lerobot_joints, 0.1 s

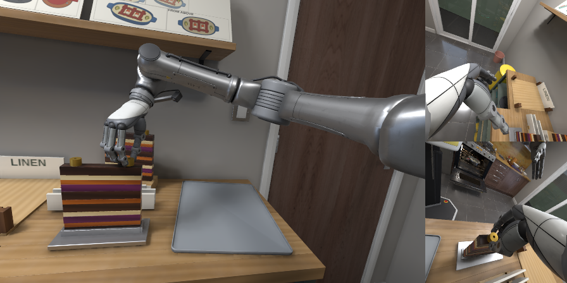R joints 83 47 -59 77 123 -86 -63, 676 -125 218, -1 0 -100, -37 93 0, 17, tips 16 35 134, 25 70 135, 6 67 135, -11 66 131. L joints 93 82 -59 125 -108 88 -23, 575 230 370, 64 -49 -59, -36 -87 34, 104, tips 9 10 133, 25 -112 135, 7 -113 135, -11 -113 131. Torso joints 716. Base. Camera 195 90 386, 66 -72 -21, -72 -69 9
{"right_j1.pos": 83.2, "right_j2.pos": 47.1, "right_j3.pos": -59.4, "right_j4.pos": 76.8, "right_j5.pos": 123.2, "right_j6.pos": -86.0, "right_j7.pos": -62.6, "right_grip.pos": 17, "right_thumb_x.pos": 16.0, "right_thumb_y.pos": 35.1, "right_thumb_z.pos": 134.0, "right_index_x.pos": 24.8, "right_index_y.pos": 70.3, "right_index_z.pos": 135.1, "right_middle_x.pos": 6.1, "right_middle_y.pos": 67.0, "right_middle_z.pos": 134.7, "right_ring_x.pos": -11.4, "right_ring_y.pos": 65.6, "right_ring_z.pos": 131.3, "left_j1.pos": 92.6, "left_j2.pos": 82.3, "left_j3.pos": -58.8, "left_j4.pos": 124.9, "left_j5.pos": -107.9, "left_j6.pos": 88.1, "left_j7.pos": -22.5, "left_grip.pos": 100, "left_thumb_x.pos": 8.8, "left_thumb_y.pos": 9.9, "left_thumb_z.pos": 133.1, "left_index_x.pos": 24.9, "left_index_y.pos": -112.5, "left_index_z.pos": 134.8, "left_middle_x.pos": 6.5, "left_middle_y.pos": -112.5, "left_middle_z.pos": 135.3, "left_ring_x.pos": -11.4, "left_ring_y.pos": -113.3, "left_ring_z.pos": 131.3, "t1.pos": 715.7, "forward.pos": 0.0, "left.pos": 0.0, "turn_left.pos": 0.0}

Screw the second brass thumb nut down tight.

{"right_j1.pos": 82.7, "right_j2.pos": 56.1, "right_j3.pos": -64.5, "right_j4.pos": 93.1, "right_j5.pos": 114.5, "right_j6.pos": -64.9, "right_j7.pos": -31.8, "right_grip.pos": 0, "right_thumb_x.pos": 18.0, "right_thumb_y.pos": 58.8, "right_thumb_z.pos": 125.0, "right_index_x.pos": 23.3, "right_index_y.pos": 55.3, "right_index_z.pos": 130.7, "right_middle_x.pos": 6.1, "right_middle_y.pos": 62.4, "right_middle_z.pos": 132.8, "right_ring_x.pos": -11.4, "right_ring_y.pos": 65.2, "right_ring_z.pos": 131.3, "left_j1.pos": 92.6, "left_j2.pos": 82.4, "left_j3.pos": -58.8, "left_j4.pos": 124.9, "left_j5.pos": -107.8, "left_j6.pos": 88.0, "left_j7.pos": -22.6, "left_grip.pos": 100, "left_thumb_x.pos": 8.8, "left_thumb_y.pos": 9.9, "left_thumb_z.pos": 133.1, "left_index_x.pos": 24.9, "left_index_y.pos": -112.5, "left_index_z.pos": 134.8, "left_middle_x.pos": 6.5, "left_middle_y.pos": -112.5, "left_middle_z.pos": 135.3, "left_ring_x.pos": -11.4, "left_ring_y.pos": -113.3, "left_ring_z.pos": 131.3, "t1.pos": 715.5, "forward.pos": 0.1, "left.pos": 0.0, "turn_left.pos": 0.0}
